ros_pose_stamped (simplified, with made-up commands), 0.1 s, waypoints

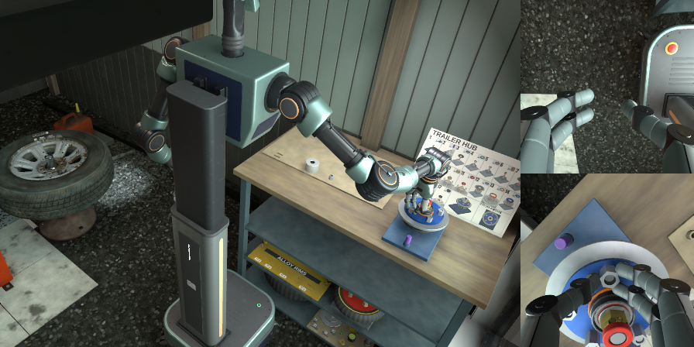R 418 -580 985, 5 7 -100, 61 79 9, 12, tips 0 -15 146, 12 17 147, -12 12 148. L 105 330 659, -2 12 -99, -8 -99 -12, 30, tips 0 24 145, 12 -23 147, -12 -23 147. Base. Camera -887 -794 2028, 64 45 -62, 61 -79 6
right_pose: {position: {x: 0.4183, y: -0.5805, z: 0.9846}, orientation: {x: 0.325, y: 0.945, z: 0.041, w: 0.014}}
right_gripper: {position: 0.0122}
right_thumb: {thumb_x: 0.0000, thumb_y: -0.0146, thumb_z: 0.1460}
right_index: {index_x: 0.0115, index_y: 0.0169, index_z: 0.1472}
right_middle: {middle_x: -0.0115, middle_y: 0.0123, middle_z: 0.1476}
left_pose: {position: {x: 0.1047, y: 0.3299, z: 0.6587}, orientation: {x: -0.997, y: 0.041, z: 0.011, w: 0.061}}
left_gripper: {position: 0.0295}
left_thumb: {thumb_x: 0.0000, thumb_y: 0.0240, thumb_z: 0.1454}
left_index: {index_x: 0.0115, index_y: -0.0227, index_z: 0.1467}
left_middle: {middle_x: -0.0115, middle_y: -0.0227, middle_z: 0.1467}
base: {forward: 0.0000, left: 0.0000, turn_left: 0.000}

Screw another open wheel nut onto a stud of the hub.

right_pose: {position: {x: 0.4160, y: -0.5784, z: 0.9845}, orientation: {x: 0.691, y: 0.721, z: 0.031, w: 0.028}}
right_gripper: {position: 0.0000}
right_thumb: {thumb_x: 0.0000, thumb_y: -0.0064, thumb_z: 0.1421}
right_index: {index_x: 0.0115, index_y: 0.0080, index_z: 0.1441}
right_middle: {middle_x: -0.0115, middle_y: 0.0052, middle_z: 0.1441}
left_pose: {position: {x: 0.1045, y: 0.3302, z: 0.6587}, orientation: {x: -0.997, y: 0.044, z: 0.013, w: 0.064}}
left_gripper: {position: 0.0297}
left_thumb: {thumb_x: 0.0000, thumb_y: 0.0243, thumb_z: 0.1455}
left_index: {index_x: 0.0115, index_y: -0.0230, index_z: 0.1468}
left_middle: {middle_x: -0.0115, middle_y: -0.0230, middle_z: 0.1468}
base: {forward: -0.0002, left: 0.0000, turn_left: 0.000}
